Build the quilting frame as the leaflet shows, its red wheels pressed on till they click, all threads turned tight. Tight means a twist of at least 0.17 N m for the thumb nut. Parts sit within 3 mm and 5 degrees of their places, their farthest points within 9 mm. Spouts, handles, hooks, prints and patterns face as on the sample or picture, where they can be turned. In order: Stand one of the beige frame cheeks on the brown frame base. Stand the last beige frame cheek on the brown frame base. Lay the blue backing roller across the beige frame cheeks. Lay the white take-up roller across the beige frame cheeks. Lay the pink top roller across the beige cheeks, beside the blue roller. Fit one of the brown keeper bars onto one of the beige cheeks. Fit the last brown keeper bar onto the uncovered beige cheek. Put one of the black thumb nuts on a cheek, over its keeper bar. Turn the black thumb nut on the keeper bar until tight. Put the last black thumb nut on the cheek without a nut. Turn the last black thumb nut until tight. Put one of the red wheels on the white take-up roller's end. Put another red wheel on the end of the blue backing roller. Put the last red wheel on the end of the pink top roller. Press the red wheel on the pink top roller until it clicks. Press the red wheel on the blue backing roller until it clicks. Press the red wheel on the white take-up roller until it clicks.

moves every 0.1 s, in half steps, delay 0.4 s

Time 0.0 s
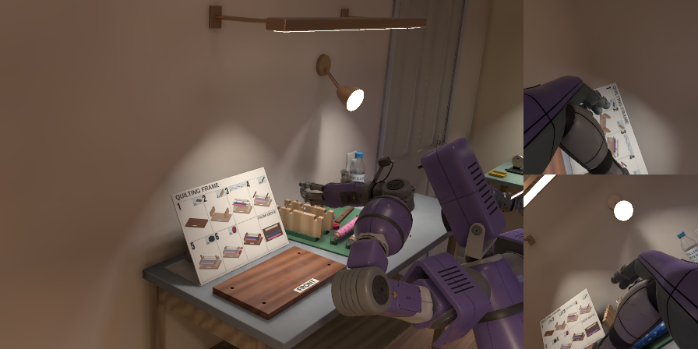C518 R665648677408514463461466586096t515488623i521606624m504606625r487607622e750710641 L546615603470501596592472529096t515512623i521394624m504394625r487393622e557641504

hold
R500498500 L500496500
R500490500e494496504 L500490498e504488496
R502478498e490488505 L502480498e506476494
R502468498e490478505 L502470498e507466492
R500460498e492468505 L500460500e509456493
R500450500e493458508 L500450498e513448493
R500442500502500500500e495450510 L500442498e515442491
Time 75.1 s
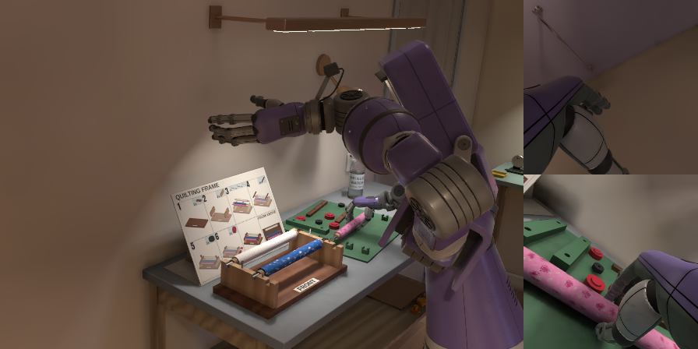C518 R592695726471594518421466551026t515525624i521566625m504566625r487566622e669651647 L491556520424501565562472573096t515512623i521394624m504394625r487393622e571568442

R500462500
hold
hold
hold
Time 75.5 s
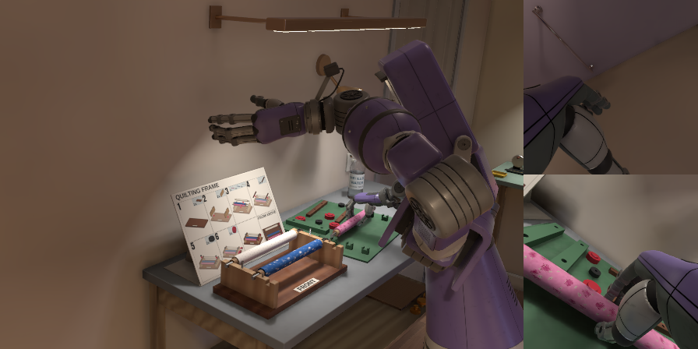C518 R592689725471594518421466551025t516525624i521566625m504566625r487566622e670649647 L491556520424500565562472573096t515512623i521394624m504394625r487393622e571568442

Re506484506
Re511468511
Re513456515
Re511456515
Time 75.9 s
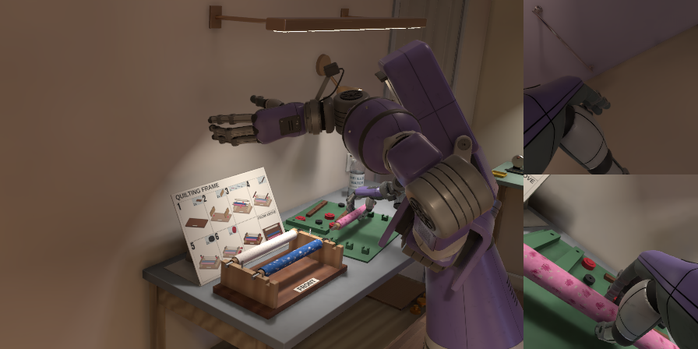C518 R592686725471594518421466551025t516525624i521566626m504566625r487566622e671648648 L491556520424501565562472573096t515512623i521394624m504394625r487393622e571568442

R500498500e507460515
R484474495502500502500e507462511
R465444489506500504500e503464512
R432432477507502509500
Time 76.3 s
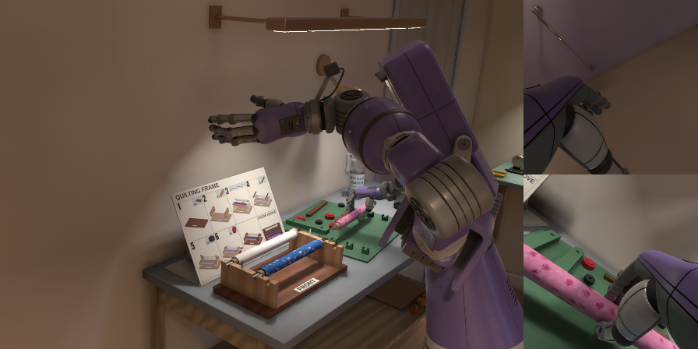C518 R592686725471594518421466551025t516525624i521566626m504566625r487566622e673640650 L491556520424500565562472573096t515512623i521394624m504394625r487393622e571568442

R401434462507502511500
R380444445509502511500
R381454433509502511500
R388462417509502513500e459542511
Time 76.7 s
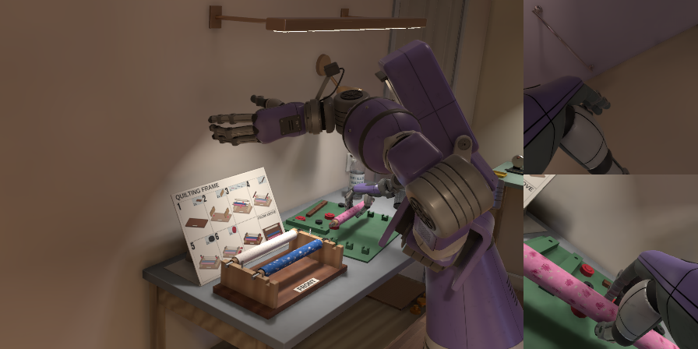C518 R587679724469593520422463551025t516525624i521566626m504566625r487566622e673633653 L491556520424500565562472573096t515512623i521394624m504394625r487393622e571568442

R399468404509504515500t499517495m500497499r501496499e458564501
R414476391509504515500e457578491
R423478378509502515500
R437488371509502513500
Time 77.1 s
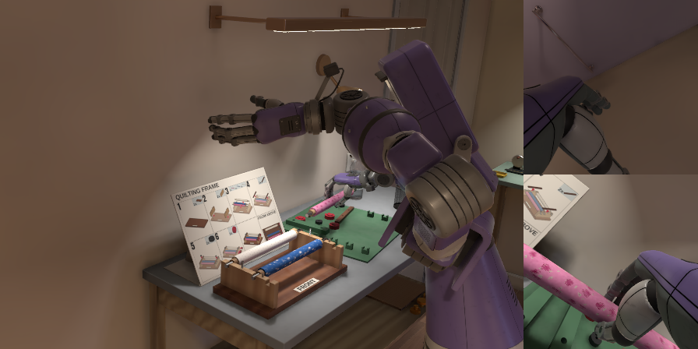C518 R563668713463589526426455549025t516525625i521566626m504566625r487566622e666634657 L491556520424501565562472573096t515512623i521394624m504394625r487393622e571568442

R448490364511502513500
R460494361511502513500
R466498359509502513500e446592438
R472504360509502513500e445586428
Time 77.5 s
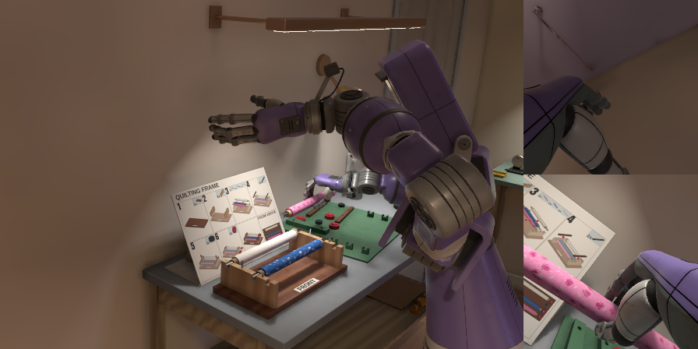C518 R546664690456583533431445548025t516525624i521566626m504566625r488565622e657651653 L491556520424501565562472573096t515512623i521394624m504394625r487393622e571568442

R475508358509502513500e446584414
R479514356509502511500e451578398
R485516356509502511500e462566389
R504524360509502511500e494550387
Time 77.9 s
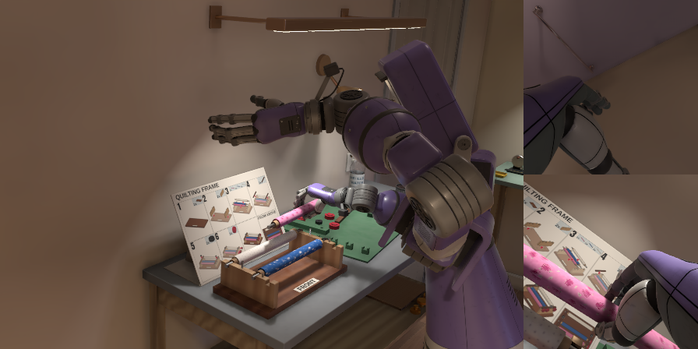C518 R537662661449577539438436545025t516525624i521566626m504566625r488565622e646671641 L491556520424501565562472573096t515512623i521394624m504394625r487393622e571568442

R524534363507502511500e526536390
R535536402505502508500e546514423
R534538444506500506500
R521526482504500502500
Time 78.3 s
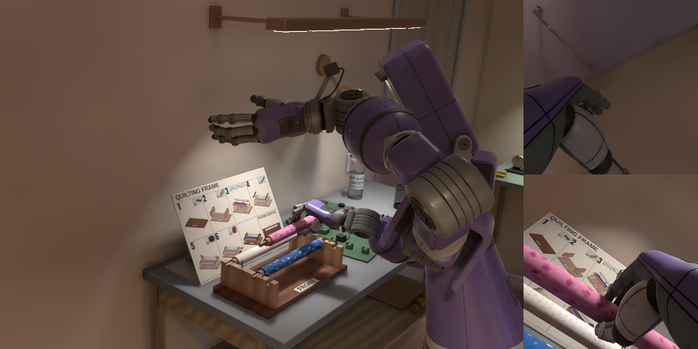C518 R534666628443569546445427541025t516525624i521566626m504566625r488565622e639685618 L491556520424501565562472573096t515512623i521394624m504394625r487393622e571568442

R508514497
hold
R500500500
hold
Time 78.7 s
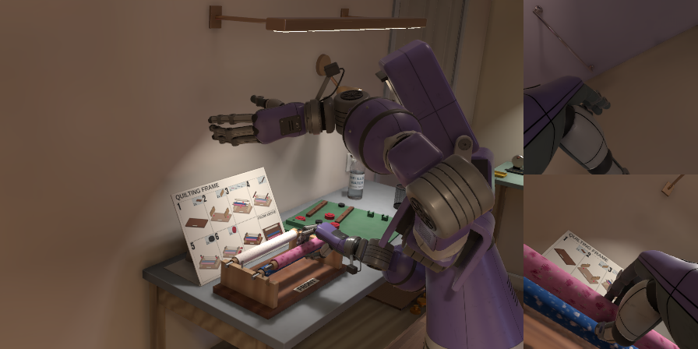C518 R540672614441564549449423539025t516525624i521566625m504566625r488565622e648687607 L491556519424500565562472573096t515512623i521394624m504394625r487393622e571568442

R500502502t500516496m500498500r500496498
R498508502
R496510502
R496510502
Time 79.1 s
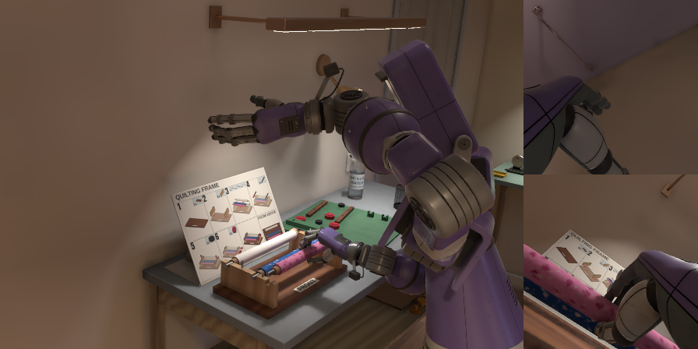C518 R540673614441564549449423539025t516525624i521566625m504566625r488565622e648687607 L491556520424501565562472573096t515512623i521394624m504394625r487393622e571568442

R498506502
R500506500
R502506500
R500508500
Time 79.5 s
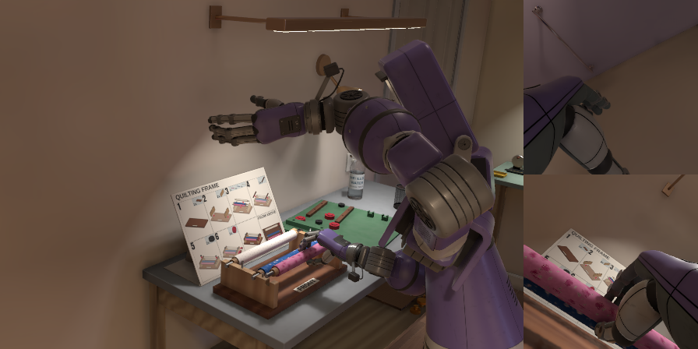C518 R539675614441564549449423539026t516525624i521566625m504566626r488565621e648686607 L491556520424501565562472573096t515512623i521394624m504394625r487393622e571568442

R500510500
R500512500
R502512498
R500510500
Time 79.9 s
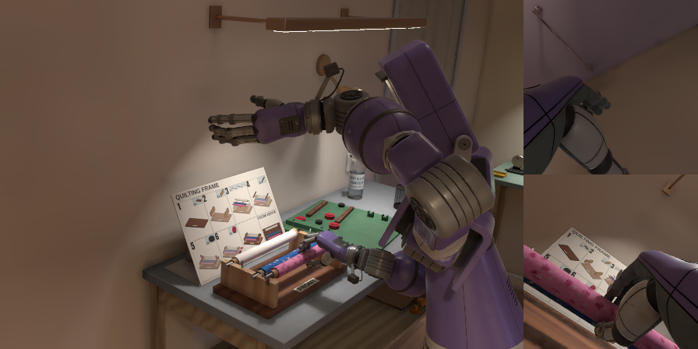C518 R539676614441564549449423539026t516525624i521566625m504566626r488565621e649686608 L491556520424501565562472573096t515512623i521394624m504394625r487393622e571568442

R500510500
R500512500
hold
hold
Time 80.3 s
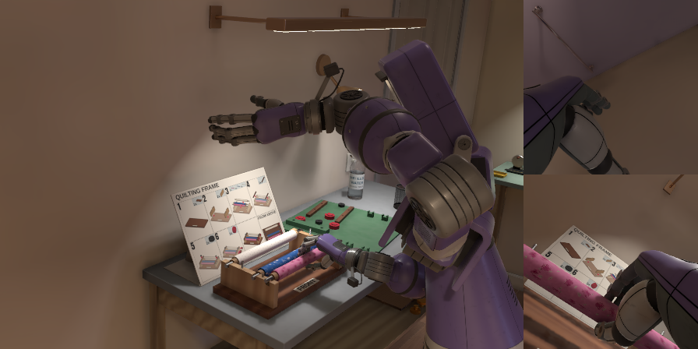C518 R539679614441564549449423539026t516525624i521566625m504566626r487565621e650686607 L491556520424501565562472573096t515512623i521394624m504394625r487393622e571568442

hold
R500500500
Rt499515496i499492498r501497499
Rt500507498i500497499m500499499r500499500
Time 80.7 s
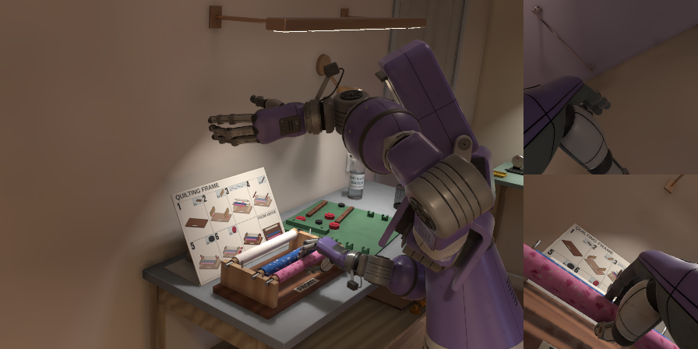C518 R539680614441564549449423539026t516525624i521566625m504566626r488565621e650686607 L491556520424501565562472573096t515512623i521394624m504394625r487393622e571568442

Rt500499500i501500500m500501500r499500500
Rt500499500i500501500r500501500
Rt500499500i500502500m500502500r500502500
Rt500499500i500503500m500503500r500503500
Rt500497500i500504500m500504500r500504500
Rt500497500i500505500m500505500r500505500
Rt499499500m500503500r500504500
hold
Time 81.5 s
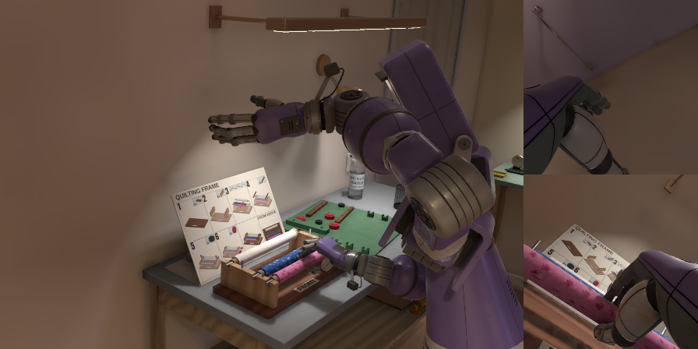C518 R539680614441564549449423539030t516523625i521568626m504568625r487567621e650686607 L491556520424501565562472573096t515512623i521394624m504394625r487393622e571568442

hold
hold
R515484489e504498504
R522466474498500500500e497498514
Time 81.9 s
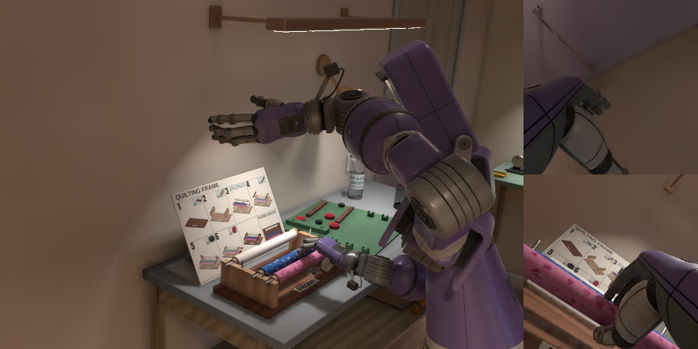C518 R539680614441564549449423539037t515521625i521573626m504573626r487573621e650686607 L491556520424501565562472573096t515512623i521394624m504394625r487393622e571568442

R495446454490496497500e450512502
R456432449483492491500e400526474
R425434490479490486500e375520483
R416442546479490486500e378502521
R442460600481490491500e425484571
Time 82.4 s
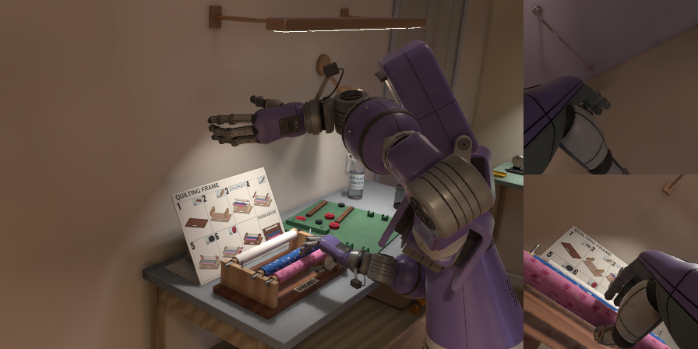C518 R542676611441565548449424540037t515521625i521573626m504573626r487573621e647687609 L491556520424500565562472573096t515512623i521394624m504394625r487393622e571568442

R474474630482492493500e476472601
R509482643484492493500
R533486643486494493500
R558492631486494493500
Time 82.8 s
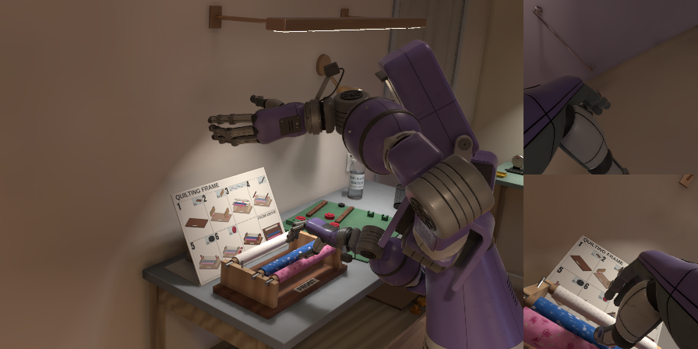C518 R528664611444576534440435546037t515521625i521573626m504573626r487573621e624688612 L491556519424500565562472573096t515512623i521394624m504394625r487393622e571568442

R577494620486494493500
R598494606484492493500
R612496589481492491500
R621498577473488486500
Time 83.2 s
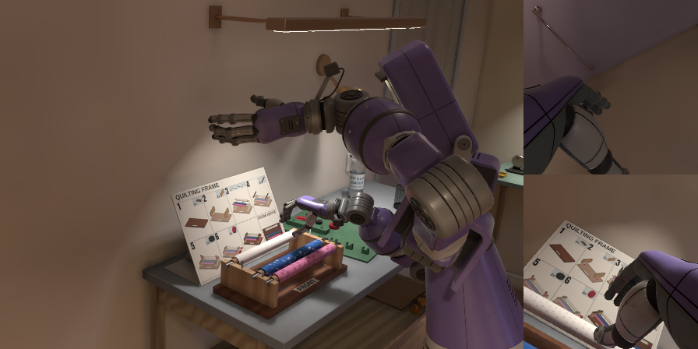C518 R532661643448582521433445550037t515521625i521573626m504573626r487573621e634679633 L491556520424500565562472573096t515512623i521394624m504394625r487393622e571568442

R617500575467486482500e606422506
R595508591460482477500e559428520
R566518609456480475500e511432545
R537522623458480477500
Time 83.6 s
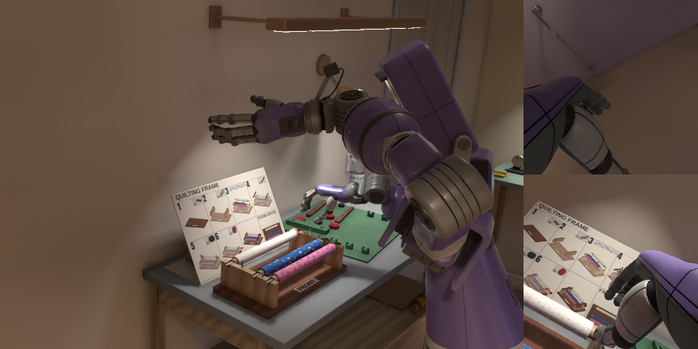C518 R551660660452587509427454551037t515521625i521573626m504573626r487573621e663662642 L491556520424500565562472573096t515512623i521394624m504394625r487393622e571568442

R521528626461482479500
R511530601471488486500
R507528573481492491500
R505522540488496493500
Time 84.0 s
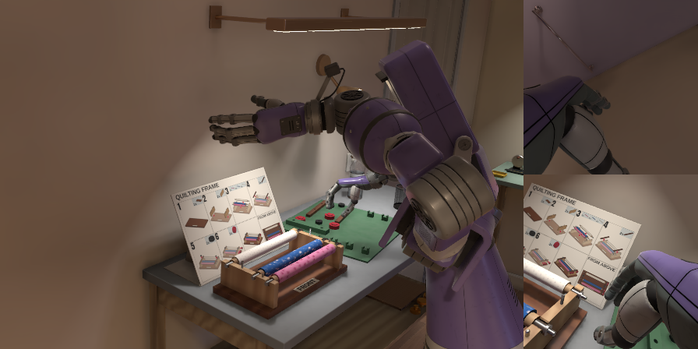C518 R570663678467592478415482550037t515521625i521573626m504573626r487573621e668648650 L491556519424500565562472573096t515512623i521394624m504394625r487393622e571568442

hold
hold
hold
hold
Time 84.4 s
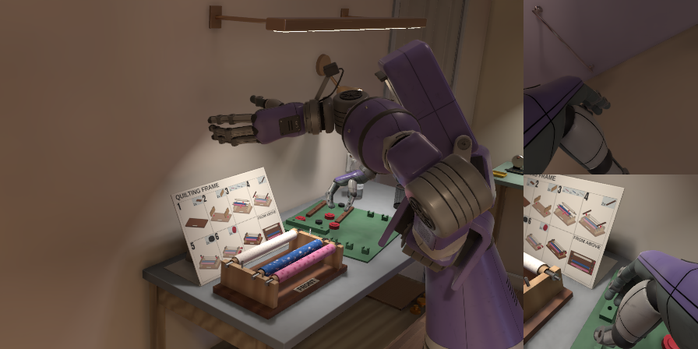C518 R572668696479588458410499543037t515521625i521573626m504573626r487573621e659637660 L491556520424501565562472573096t515512623i521394624m504394625r487393622e571568442

hold
hold
R498502500
hold
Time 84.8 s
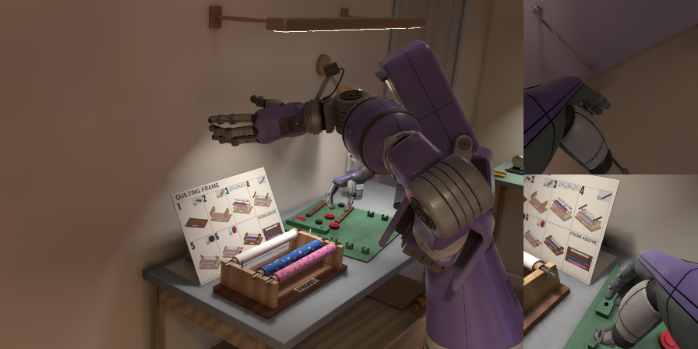C518 R572669697479588457410500544037t515521625i521573626m504573626r487573621e659637660 L491556520424501565562472573096t515512623i521394624m504394625r487393622e571568442

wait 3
Rt500495501i499506501m500494497r500498499
Rt500484502i497518502m500479483r501484491
Rt500474500i495525500m501474467r502471474
Rt500474497i495524496m502482460r502472456
Rm501493469r502486457
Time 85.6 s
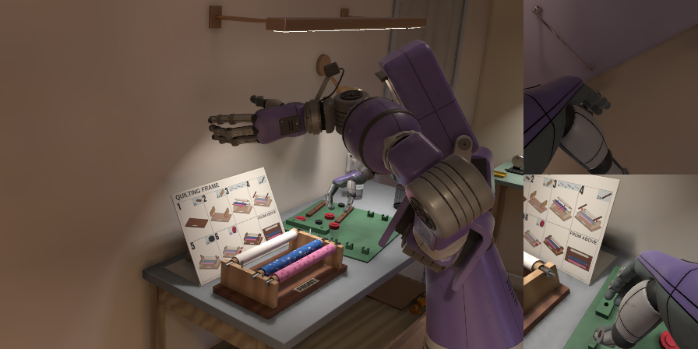C518 R572669697479588457410500544038t515520625i521575626m504571625r487572621e659637660 L491556520424501565562472573096t515512623i521394624m504394625r487393622e571568442

Rt500492498m501498487r501498475
Rm500499494r500500491
Rm500499497r500500497
hold
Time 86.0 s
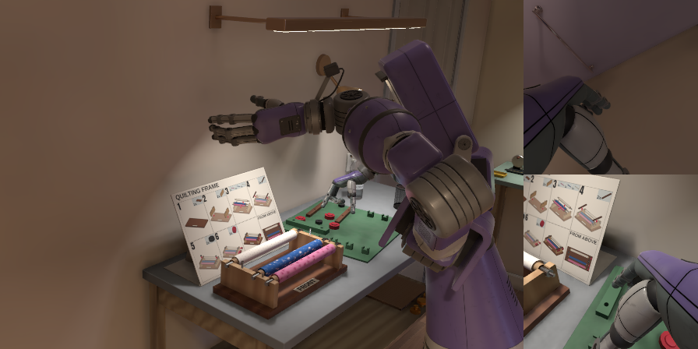C518 R572669697479588457410500544068t515490623i515601625m506545578r490540571e659637660 L491556520424501565562472573096t515512623i521394624m504394625r487393622e571568442

B500496500
B500491500
B500485500
R502502504 B500480499
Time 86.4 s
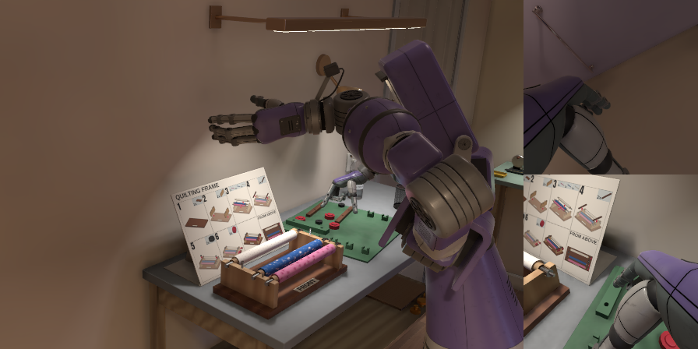C518 R572669697479588457410500544069t515488623i515601625m506543575r490540566e659637660 L491556520424501565562472573096t515512623i521394624m504394625r487393622e571568442

B500475499
B500472499
B500468500
B500465499
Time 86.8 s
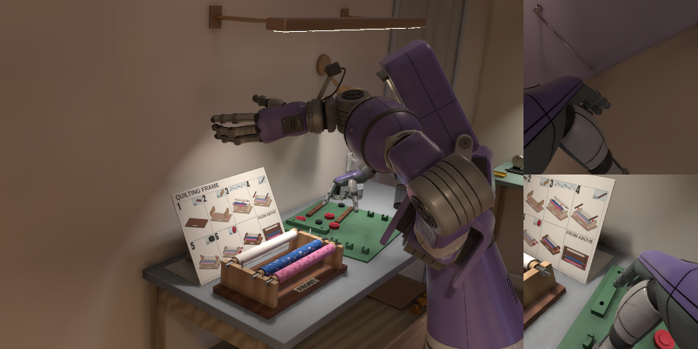C518 R574669702479588457410500544069t515488623i515601625m506543575r490540566e661637665 L493556524424500565562472573096t515512623i521394624m504394625r487393622e573568447

B501462499
B501461499
B500461500
B500462499
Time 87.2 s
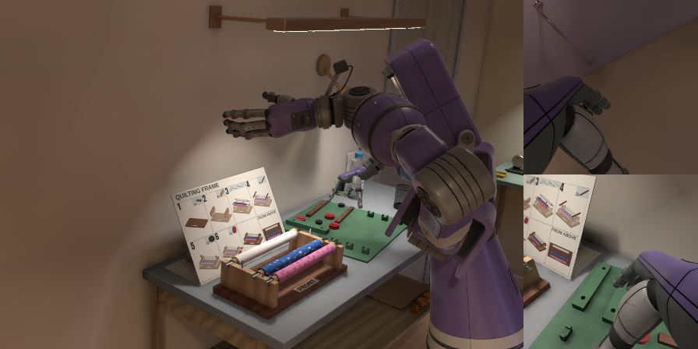C518 R580669713479588457410500544069t515488623i515601625m506543575r490540566e667637676 L498556536424500565562472573096t515512623i521394624m504394625r487393622e578568459

B500464499
B500466499
B500469500
B500473499
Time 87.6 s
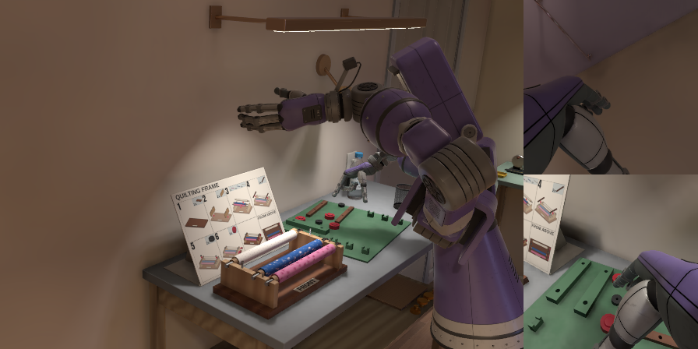C518 R587669728479588457410500544069t515488623i515601625m506543575r490540566e673637690 L505556551424501565563472573096t515512623i521394624m504394625r487393622e584568473

B500477499
B500482500
B500488500
B500493500
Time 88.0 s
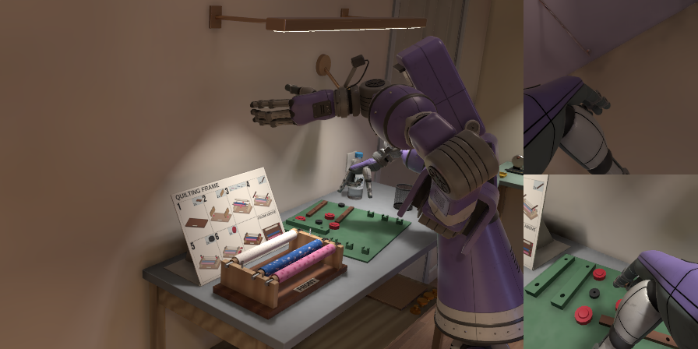C518 R593669740479588457410500544069t515488623i515601625m506543575r490540566e679637702 L510556564424501565563472573096t515512623i521394624m504394625r487393622e590568485

hold
hold
hold
hold
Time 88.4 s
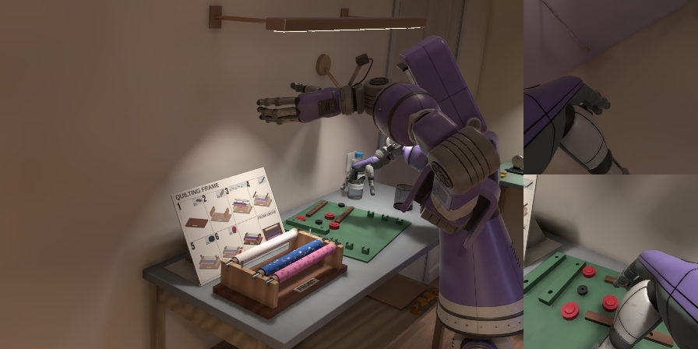C518 R596669746479588457410500544069t515488623i515601625m506543575r490540566e682637707 L513556569424501565563472573096t515512623i521394624m504394625r487393622e592568491

hold
R491518519t500502501i500498500
R483540539t500508501i500493500
R476568554t500512501i500491500
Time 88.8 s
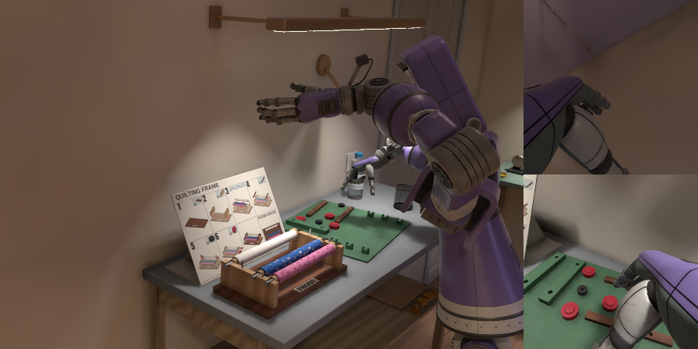C518 R595669745479588457410500544069t515488623i515601625m506543575r490540566e682637707 L513556568424501565563472573096t515512623i521394624m504394625r487393622e592568491

R474584556502502500500t500513501i500493499
R477578542i500491499
R486554525t500507499i500489500
R495530512t500509500i500488500
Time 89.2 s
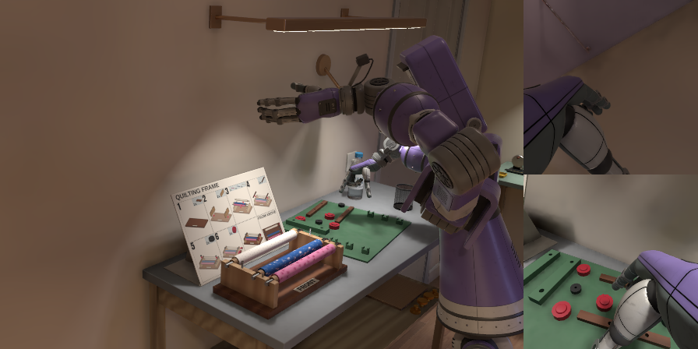C518 R593676752479588457410500544058t515495625i515593626m506543575r490540566e675637710 L513556568424501565563472573096t515512623i521394624m504394625r487393622e592568491

Rt500510500i500488500
Rt500510500i500488500
Rt500509500i500493500
Rt500509500i500495500
